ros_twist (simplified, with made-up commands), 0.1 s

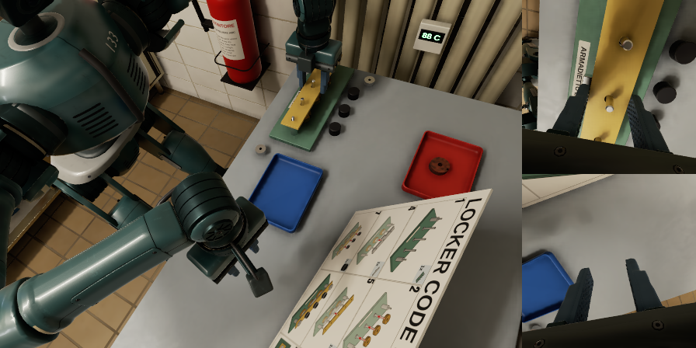R 487 -166 126, 0 1 -100, -25 -97 -1, 38. L 429 282 70, -1 0 -100, 100 -4 -1, 44. Base. Camera 650 -254 655, -33 39 -86, 89 44 -14

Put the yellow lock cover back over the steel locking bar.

right_twist: {linear: {x: 0.000, y: 0.000, z: 0.000}, angular: {x: 0.00, y: 0.00, z: 0.00}}
right_gripper: {position: 0.038}
left_twist: {linear: {x: 0.002, y: 0.001, z: -0.006}, angular: {x: 0.00, y: 0.00, z: 0.00}}
left_gripper: {position: 0.034}
cmd_vel: {linear: {x: 0.000, y: 0.000}, angular: {z: 0.00}}
